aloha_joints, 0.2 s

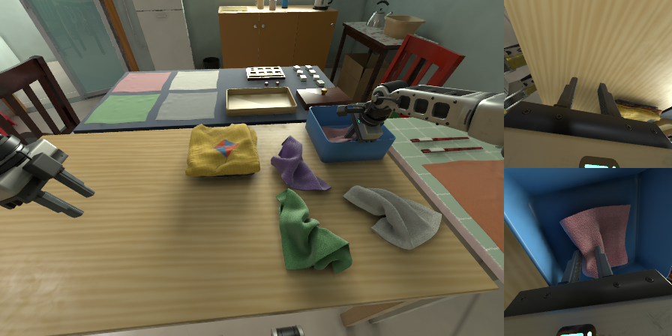R joints 84 43 -104 51 -86 53 -79, 632 -395 809, 36 -1 -93, 93 -2 36, 26. L joints 82 78 -86 107 105 -78 -64, 393 316 891, -1 -34 -94, 100 -2 0, 39. Torso joints 359. Base. Head -6 46. Camera 120 -8 1233, 69 -7 -72, -10 -99 0
[1.429, 1.354, -1.493, 1.859, 1.836, -1.366, -1.120, 0.35, 1.468, 0.745, -1.817, 0.891, -1.504, 0.917, -1.378, 0.23, 0.359, 0.000, 0.000, 0.000, -0.101, 0.798]

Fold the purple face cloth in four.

[1.429, 1.354, -1.493, 1.859, 1.836, -1.366, -1.120, 0.35, 1.471, 0.749, -1.819, 0.900, -1.507, 0.918, -1.373, 0.23, 0.359, 0.000, 0.000, 0.000, -0.102, 0.798]
